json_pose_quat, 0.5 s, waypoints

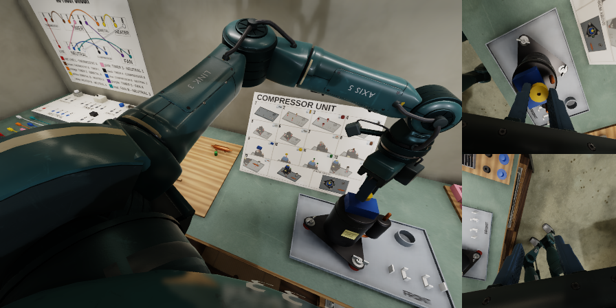R 366 -329 278, -1 0 -100, -57 -82 1, 48. L 497 60 199, 0 0 -100, 98 -18 0, 27. Base. Head 48 41. Camera 85 63 554, 50 56 -66, 75 -67 0
{"right": {"position": [0.366, -0.329, 0.278], "rotation": [0.002, 0.954, -0.301, -0.004], "gripper": 0.048}, "left": {"position": [0.497, 0.060, 0.199], "rotation": [0.001, -0.769, -0.639, 0.001], "gripper": 0.027}, "base": [0.000, 0.000, 0.000], "head": [0.843, 0.721]}

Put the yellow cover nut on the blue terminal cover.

{"left": {"position": [0.497, 0.060, 0.197], "rotation": [0.002, -0.956, -0.295, 0.000], "gripper": 0.000}}
